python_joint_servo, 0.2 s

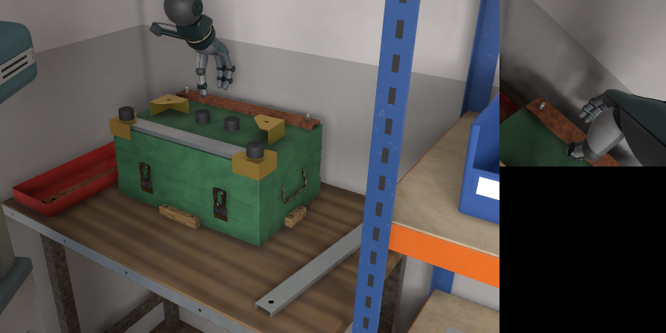R joints 26 61 91 -9 4, 633 -262 209, 2 3 -100, 87 -48 0, 51, tips 15 14 124, 21 80 126, 4 80 125. Torso joints 794. Base. Camera -583 -465 634, 88 9 -46, 9 -100 -1
arm.servo_j([0.456, 1.060, 1.590, -0.157, 0.062])
arm.gripper.move(0.051)
arm.move_thumb(0.015, 0.014, 0.124)
arm.move_index(0.021, 0.080, 0.126)
arm.move_middle(0.004, 0.080, 0.125)
torso.move(0.794)
base.move(0.000, 0.000, 0.000)

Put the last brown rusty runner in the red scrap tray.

arm.servo_j([0.456, 1.083, 1.575, -0.166, 0.062])
arm.move_thumb(0.015, 0.014, 0.125)
arm.move_middle(0.004, 0.079, 0.126)
